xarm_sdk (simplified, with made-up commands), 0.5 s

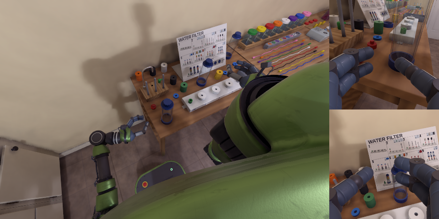R 343 -499 355, 97 -17 -15, -18 -98 -4, 28, tips 0 -23 146, 12 22 147, -12 22 147. L 407 -59 95, 32 -94 -11, -95 -32 -1, 28, tips 0 23 145, 12 -22 147, -12 -22 147. Base. Camera 91 -32 731, 45 -23 -86, -45 -89 0
right.set_servo_cartesian([343.4, -498.9, 355.0, -163.6, -81.2, -26.4])
right.set_gripper_position(186)
right.move_thumb(0.0, -23.0, 145.7)
right.move_index(11.5, 21.7, 146.6)
right.move_middle(-11.5, 21.7, 146.6)
left.set_servo_cartesian([406.5, -59.3, 95.4, -174.8, -83.8, -76.5])
left.set_gripper_position(186)
left.move_thumb(0.0, 22.8, 145.2)
left.move_index(11.5, -21.8, 146.7)
left.move_middle(-11.5, -21.8, 146.7)
base.move(0.0, 0.0, 0.0)

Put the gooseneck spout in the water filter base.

right.set_servo_cartesian([343.7, -498.6, 325.7, -163.3, -81.1, -26.6])
right.set_gripper_position(192)
right.move_thumb(0.0, -23.3, 145.8)
right.move_index(11.5, 22.5, 146.9)
right.move_middle(-11.5, 22.5, 146.9)
left.set_servo_cartesian([407.1, -58.9, 66.1, -175.1, -83.8, -76.2])
left.set_gripper_position(190)
left.move_thumb(0.0, 23.1, 145.2)
left.move_index(11.5, -22.2, 146.4)
left.move_middle(-11.5, -22.2, 146.4)
base.move(0.1, 0.2, 0.0)
